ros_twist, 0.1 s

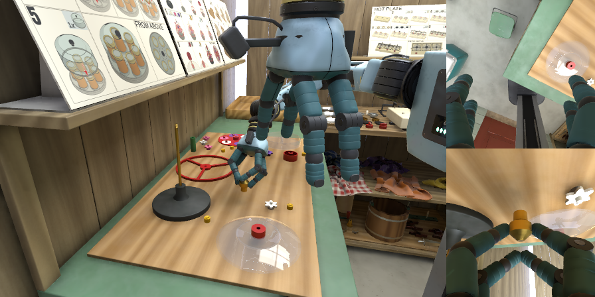R 463 -284 82, 46 49 -74, -73 68 0, 22, tips 19 -19 130, 19 19 131, -19 6 127, -19 -6 127. L 517 77 316, 0 0 -100, 0 -100 0, 112, tips 19 66 131, 19 -66 131, -19 -66 131, -19 66 131. Base. Camera 672 341 427, -23 -90 -36, -97 25 -1

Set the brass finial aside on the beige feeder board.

right_twist: {linear: {x: -0.109, y: -0.075, z: 0.070}, angular: {x: 0.00, y: 0.00, z: 0.00}}
right_gripper: {position: 0.007}
right_thumb: {thumb_x: 0.000, thumb_y: 0.000, thumb_z: 0.000}
right_index: {index_x: 0.000, index_y: 0.000, index_z: 0.000}
right_middle: {middle_x: 0.000, middle_y: 0.000, middle_z: 0.000}
right_ring: {ring_x: 0.000, ring_y: 0.000, ring_z: 0.000}
left_twist: {linear: {x: 0.000, y: 0.000, z: 0.000}, angular: {x: 0.00, y: 0.00, z: 0.00}}
left_gripper: {position: 0.112}
left_thumb: {thumb_x: 0.000, thumb_y: 0.000, thumb_z: 0.000}
left_index: {index_x: 0.000, index_y: 0.000, index_z: 0.000}
left_middle: {middle_x: 0.000, middle_y: 0.000, middle_z: 0.000}
left_ring: {ring_x: 0.000, ring_y: 0.000, ring_z: 0.000}
cmd_vel: {linear: {x: 0.000, y: 0.000}, angular: {z: 0.00}}
